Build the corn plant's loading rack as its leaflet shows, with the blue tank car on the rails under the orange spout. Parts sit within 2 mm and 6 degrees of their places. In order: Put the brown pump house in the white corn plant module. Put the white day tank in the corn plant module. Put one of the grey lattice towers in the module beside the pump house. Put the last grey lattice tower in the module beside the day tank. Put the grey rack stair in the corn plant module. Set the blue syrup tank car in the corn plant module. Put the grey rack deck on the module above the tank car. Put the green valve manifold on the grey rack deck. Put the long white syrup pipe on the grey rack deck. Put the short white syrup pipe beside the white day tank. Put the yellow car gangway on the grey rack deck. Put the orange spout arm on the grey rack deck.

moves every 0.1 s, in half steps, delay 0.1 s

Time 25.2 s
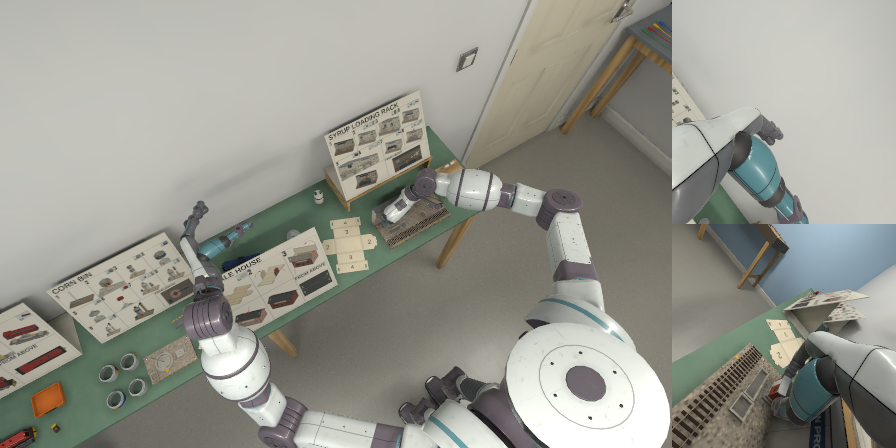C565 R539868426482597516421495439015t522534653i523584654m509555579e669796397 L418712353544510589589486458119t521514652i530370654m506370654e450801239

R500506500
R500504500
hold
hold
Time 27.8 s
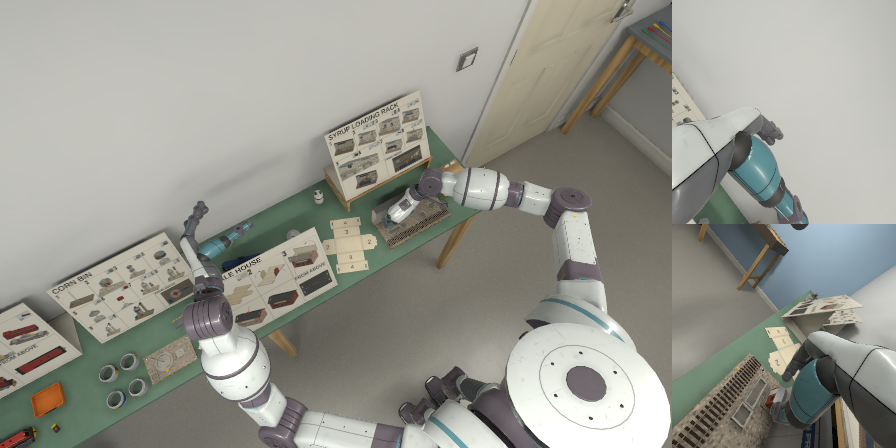C565 R541859423482597516421495439023t522528653i522588655m509554592e673792398 L418712353544510589589486458119t521514652i530370654m506370654e450801239

R492486511
hold
hold
R501498497i500501500
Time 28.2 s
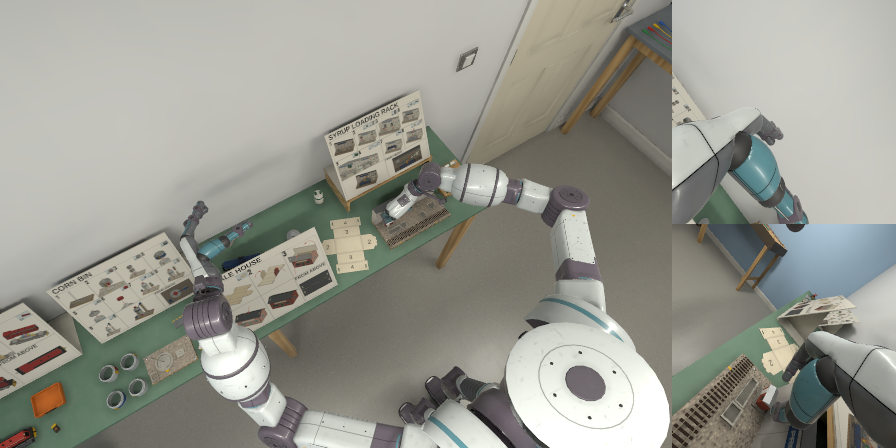C565 R540857425482597515421495439023t522528653i522588655m509554592e672792398 L418713354544510589589486458119t521514652i530370654m506370654e450801239

R507488487t499496500i499504500
R514474475t500494500i499506500e524478498
R514458467501508502500
R510448472504518503500t500497500
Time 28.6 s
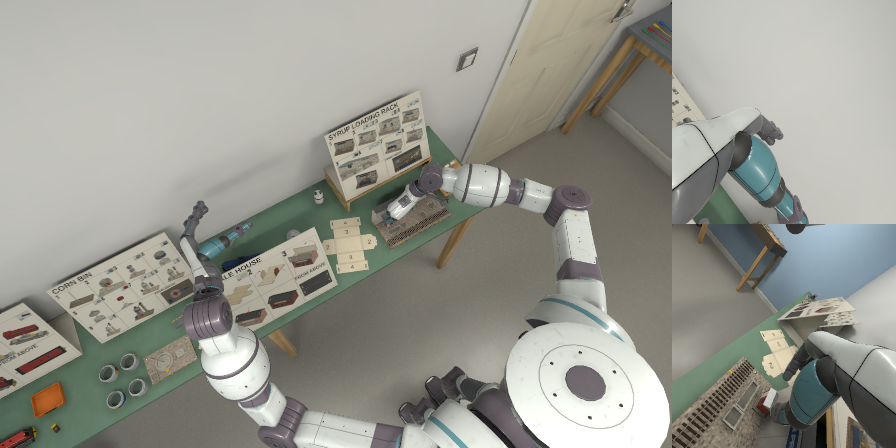C565 R542854421482597516420495440029t521524653i522593655m509554592e677788398 L418712354544510589589486458119t521514652i530370654m506370654e450801239

R495454487506528503500
R480462506507532505500
R472468515507536505500
R471468518507536505500
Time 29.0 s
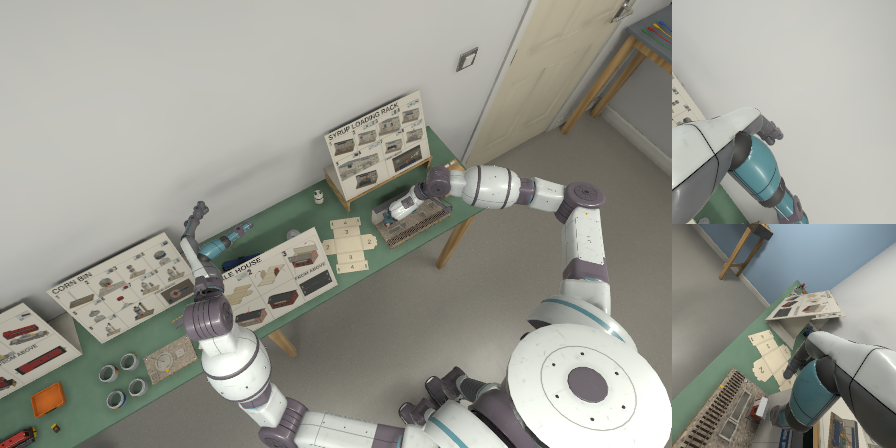C565 R541845420483596523411496454032t521522653i521594655m509554592e680785398 L418712353544510589589486458119t521514652i530370654m506370654e451801239

R471466518509536504500
R471464518511536503500
R470466516511538503500
R468468517511538503500e469506510
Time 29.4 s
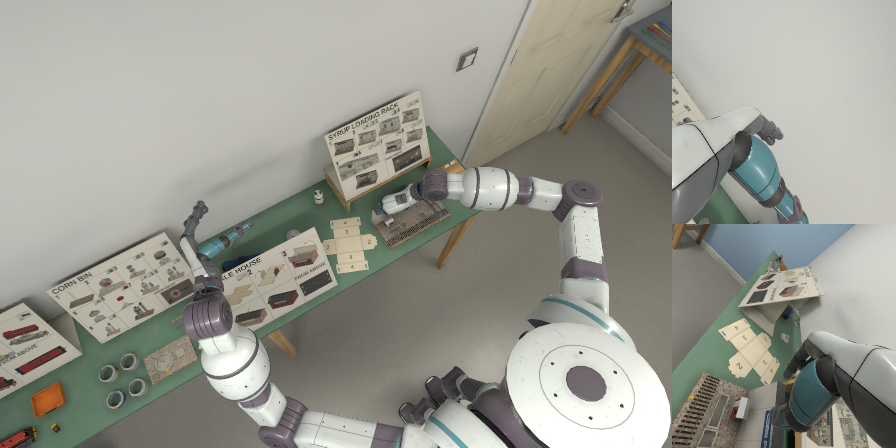C565 R535839424488594532403496478032t521522653i521594655m509554592e677784399 L418712354544510589589486458119t521514652i530370654m506370654e450801239

R469468519512538501500
R467468520512536501500
R467466520513536500500
R466466521512538498500
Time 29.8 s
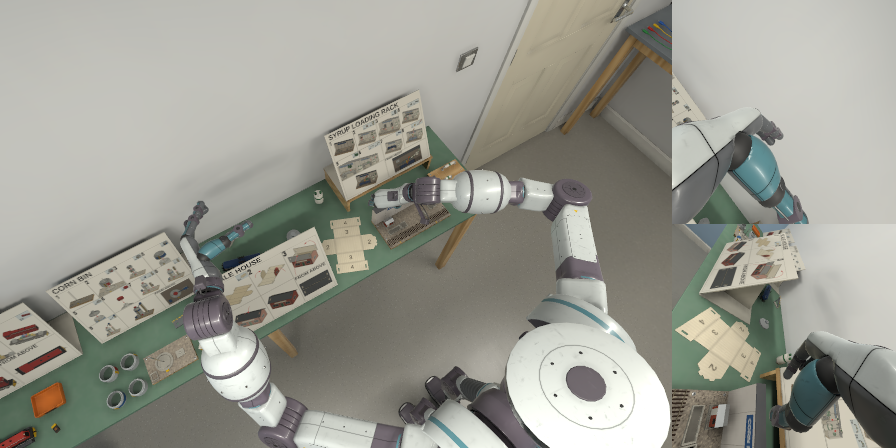C565 R528831429498591542400495507032t521522653i521594655m509554592e667787401 L418712354544510589589486458119t521514652i530370654m506370654e450801239

R448464526512538498500
R428464530510534497500e389508517
R408466531507522496500e379500515
R397470533505512497500e379496508
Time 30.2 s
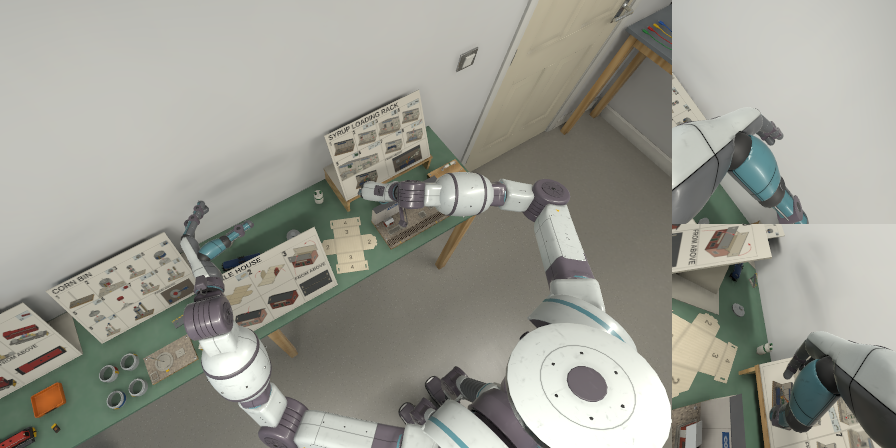C565 R519824433509588546404495529032t521522653i521594655m509554592e653789403 L419712353544510589589486458119t521514652i530370654m506370654e450801239

R392476531e383496502
R394478530e385492498
R394480530e389488496
R394484530503500501500e391486491
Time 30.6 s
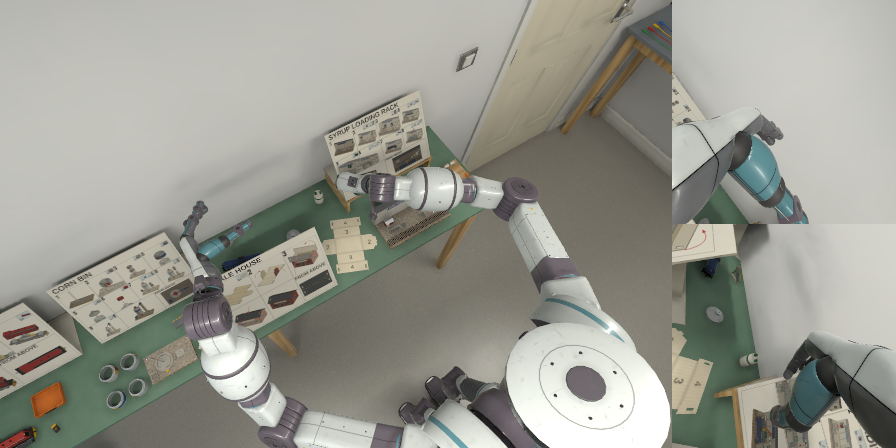C565 R498819440513587547406495534032t521522653i521594655m509554592e629788404 L418712354544510589589486458119t521514652i530370654m506370654e450801239

R395500534
R400524533
R419558535
R436582532
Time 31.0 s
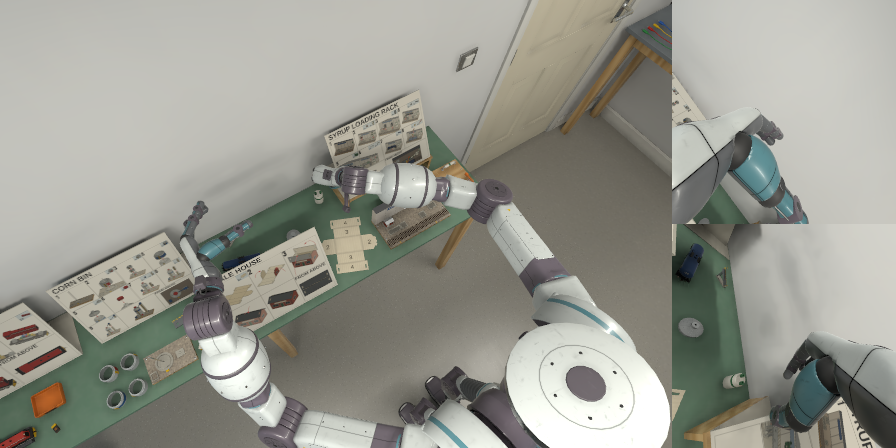C565 R477819446513587547406495535032t521522653i521594655m509554593e607786401 L418712353544510589589486458119t521514652i530370654m506370654e450801239

R454598532
R462604527e458532473
R476602519e472530477
R485594510
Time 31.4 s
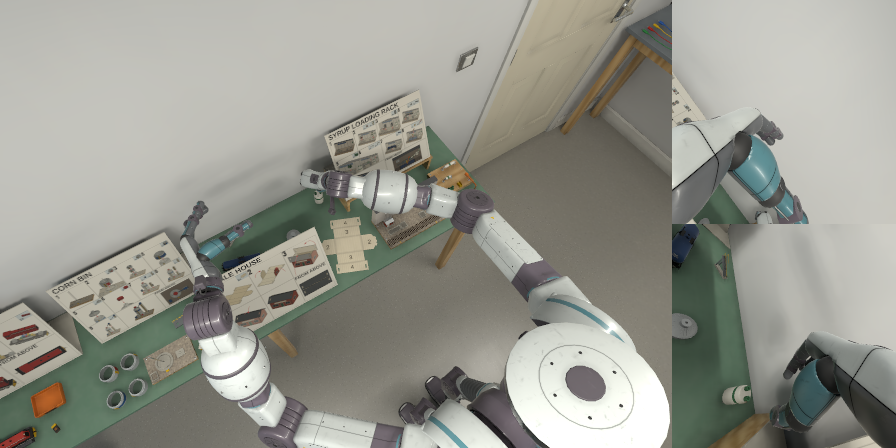C565 R467837452513587547406496534032t521522653i521594655m509554593e595791395 L418712354544510589589486458119t521514652i530370654m506370654e450801239

R495578503
R500556500
R500528500
hold
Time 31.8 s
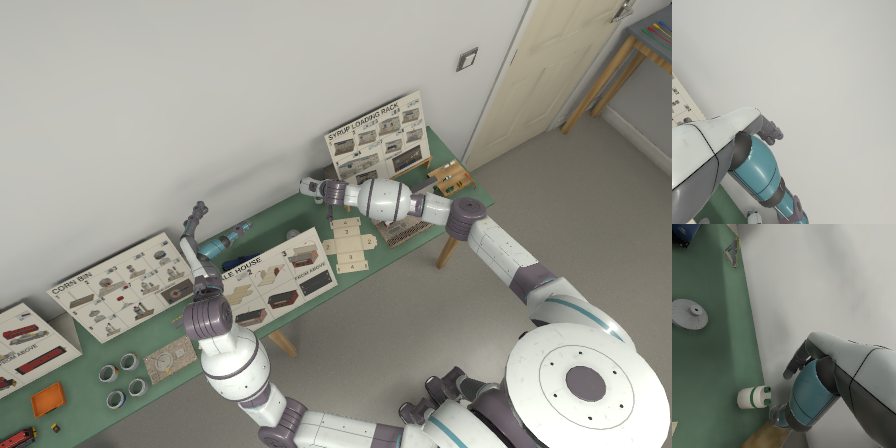C565 R465852454513587548406495534032t521522653i521594655m509554593e593797391 L418712353544510589589486458119t521514652i530370654m506370654e450801239

hold
hold
R503516501500498500500
R505530502500496500500
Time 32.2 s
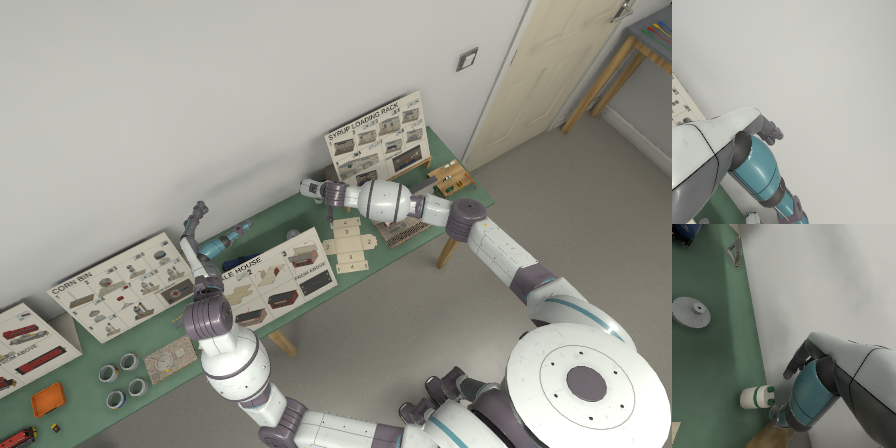C565 R465854454513587548406495534032t521522653i521594655m509554593e592797391 L418712353544510589589486458119t521514652i530370654m506370654e450801239

R506542503500496500500
R506542506500496500500
R505538504
R503530505500498500500
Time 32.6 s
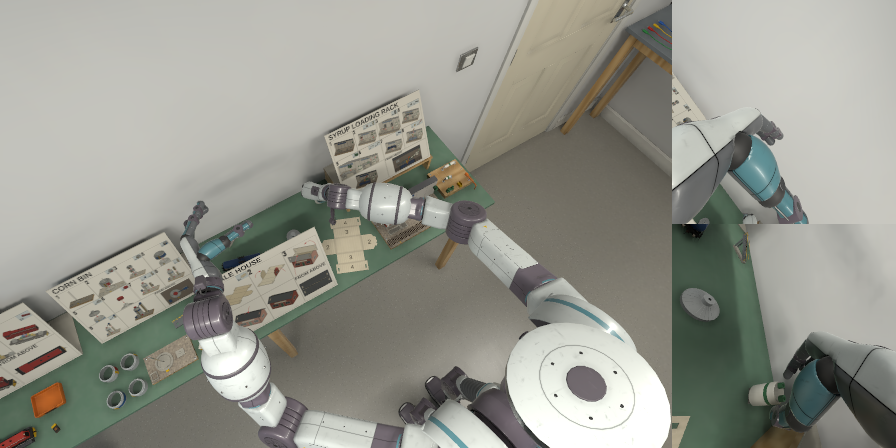C565 R466861454511587549405495531032t521522653i521594655m509554593e593800390 L418712354544510589589486458119t521514652i530370654m506370654e450801239

R501522506
R501520506
R501514502
hold
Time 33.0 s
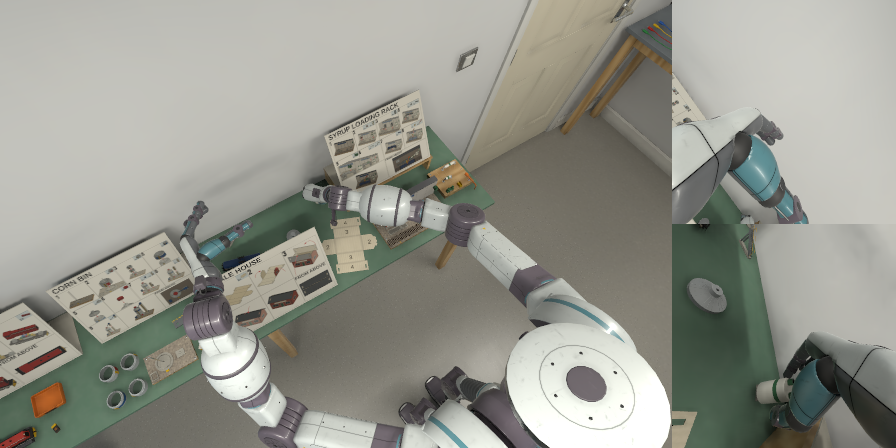C565 R466867455511587549405495531032t521522653i521594655m509554593e593803389 L418712353544510589589486458119t521514652i530370654m506370654e450801239

R500500500
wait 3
Rt500503500i500498500
Rt500506500i501495500
hold
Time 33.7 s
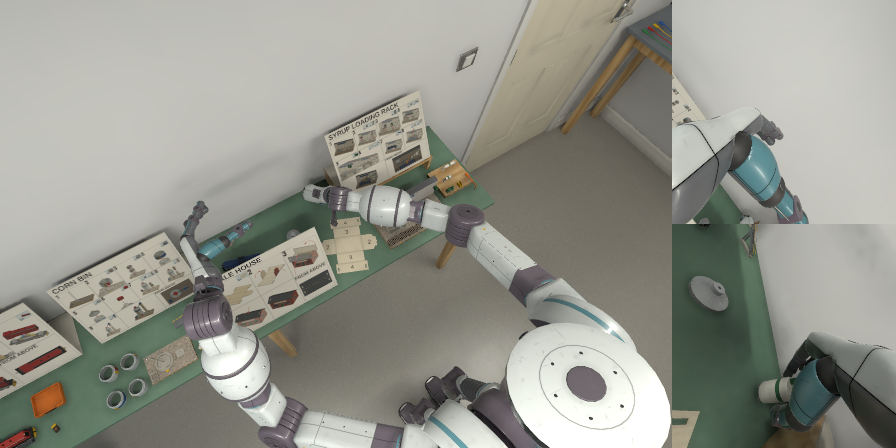C565 R466867456511587549405495531030t521523653i521593655m509554593e593803388 L418712353544510589589486458119t521514652i530370654m506370654e450801239

Rt500505500i501495500
Rt500504500i500495500
Ri500495500
Rt500504500i500495500
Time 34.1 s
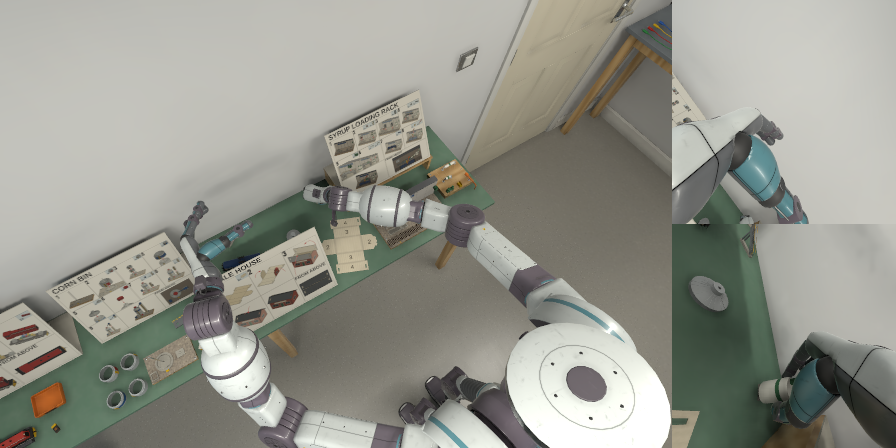C565 R466867456511587549405495531020t522530653i522586655m509554592e593803389 L418712353544510589589486458119t521514652i530370654m506370654e450801239

Rt500504500i501495500
Rt500502499i500498499
Rt500506498i501494498m500500498
Rt500510497i501490497m500499496
Rt501511498i502489498
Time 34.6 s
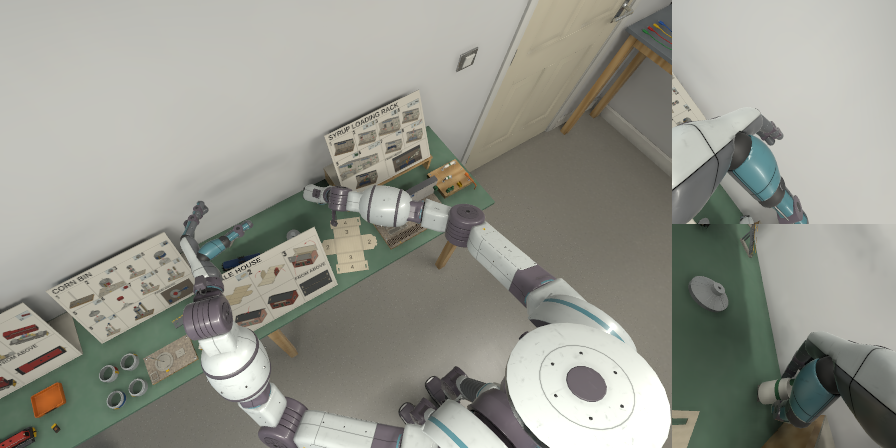C565 R466867455511587549405495531019t522530653i523585654m509554592e593803389 L418712353544510589589486458119t521514652i530370654m506370654e450801239

Ri501490498m500500496
Rm500500496
Rm500500496
Rm500500496
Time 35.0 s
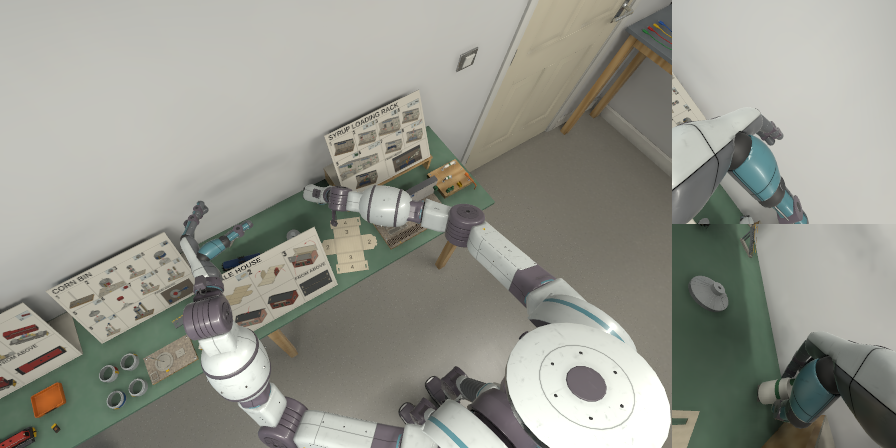C565 R466867456511587549405495531017t521531653i523584654m509554587e593803389 L418712353544510589589486458119t521514652i530370654m506370654e450801239

hold
R500498500m500500496
R500486500
R500472500e506484511
